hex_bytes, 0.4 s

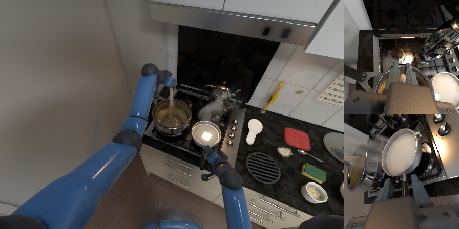R 197 711 355, -8 57 82, 76 56 -32, 42. L 7 546 685, 46 70 54, 77 -1 -64, 14. Base. Head 0 50. Camera 911, 0 77 64, 100 0 0

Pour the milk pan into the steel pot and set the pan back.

8008008008008008008CC6726B566D800800800FF6800800800800800
